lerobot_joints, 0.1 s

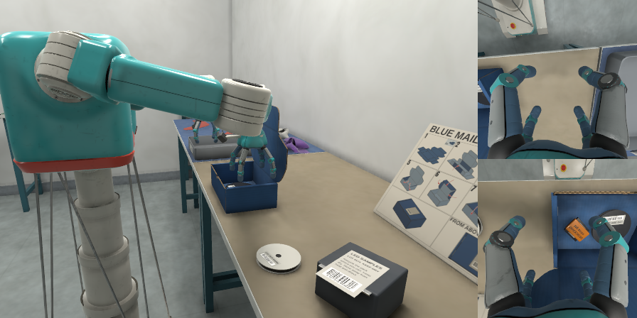R joints 70 35 -69 96 76 -89 29, 445 -103 926, 0 0 -100, 72 69 0, 120, tips 0 -67 123, 66 0 123, 0 66 123, -66 0 123. L joints 49 68 -53 120 78 -90 9, 382 300 938, -1 0 -100, -64 77 0, 85, tips 0 49 123, 50 0 123, 0 -49 123, -50 0 123. Torso joints 494. Base. Camera 166 -933 1229, 26 92 -29, 96 -28 0
{"right_j1.pos": 70.2, "right_j2.pos": 34.5, "right_j3.pos": -69.1, "right_j4.pos": 95.8, "right_j5.pos": 76.2, "right_j6.pos": -89.1, "right_j7.pos": 29.4, "right_grip.pos": 95, "right_thumb_x.pos": 0.0, "right_thumb_y.pos": -66.7, "right_thumb_z.pos": 122.7, "right_index_x.pos": 66.1, "right_index_y.pos": 0.0, "right_index_z.pos": 123.1, "right_middle_x.pos": 0.0, "right_middle_y.pos": 66.2, "right_middle_z.pos": 122.8, "right_ring_x.pos": -66.4, "right_ring_y.pos": 0.0, "right_ring_z.pos": 123.2, "left_j1.pos": 48.8, "left_j2.pos": 67.6, "left_j3.pos": -52.6, "left_j4.pos": 120.0, "left_j5.pos": 78.2, "left_j6.pos": -89.9, "left_j7.pos": 9.2, "left_grip.pos": 68, "left_thumb_x.pos": 0.0, "left_thumb_y.pos": 49.4, "left_thumb_z.pos": 123.3, "left_index_x.pos": 49.5, "left_index_y.pos": 0.0, "left_index_z.pos": 123.2, "left_middle_x.pos": 0.0, "left_middle_y.pos": -49.3, "left_middle_z.pos": 123.2, "left_ring_x.pos": -49.7, "left_ring_y.pos": 0.0, "left_ring_z.pos": 123.2, "t1.pos": 494.3, "forward.pos": 0.0, "left.pos": 0.0, "turn_left.pos": 0.0}

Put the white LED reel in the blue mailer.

{"right_j1.pos": 66.8, "right_j2.pos": 44.8, "right_j3.pos": -68.6, "right_j4.pos": 102.1, "right_j5.pos": 77.1, "right_j6.pos": -87.5, "right_j7.pos": 25.4, "right_grip.pos": 95, "right_thumb_x.pos": 0.0, "right_thumb_y.pos": -66.6, "right_thumb_z.pos": 122.8, "right_index_x.pos": 66.2, "right_index_y.pos": 0.0, "right_index_z.pos": 123.1, "right_middle_x.pos": 0.0, "right_middle_y.pos": 66.4, "right_middle_z.pos": 122.8, "right_ring_x.pos": -66.4, "right_ring_y.pos": 0.0, "right_ring_z.pos": 123.3, "left_j1.pos": 48.9, "left_j2.pos": 67.6, "left_j3.pos": -52.6, "left_j4.pos": 120.1, "left_j5.pos": 78.2, "left_j6.pos": -90.0, "left_j7.pos": 9.3, "left_grip.pos": 68, "left_thumb_x.pos": 0.0, "left_thumb_y.pos": 48.8, "left_thumb_z.pos": 123.3, "left_index_x.pos": 49.5, "left_index_y.pos": 0.0, "left_index_z.pos": 123.3, "left_middle_x.pos": 0.0, "left_middle_y.pos": -48.5, "left_middle_z.pos": 123.6, "left_ring_x.pos": -49.0, "left_ring_y.pos": 0.0, "left_ring_z.pos": 123.5, "t1.pos": 493.7, "forward.pos": 0.0, "left.pos": 0.0, "turn_left.pos": 0.0}
